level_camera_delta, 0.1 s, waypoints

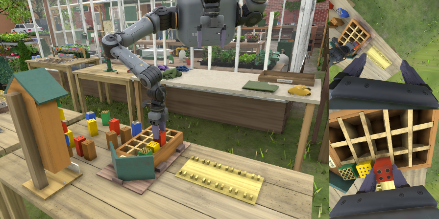R -49 518 960, 0 100 0, 54 0 84, 43. L 206 130 1077, 0 100 0, 100 0 5, 94. Base. Camera 657, -2 38 93, 100 5 0

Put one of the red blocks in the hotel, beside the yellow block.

R500527501500500501491 L499500500 B500500500
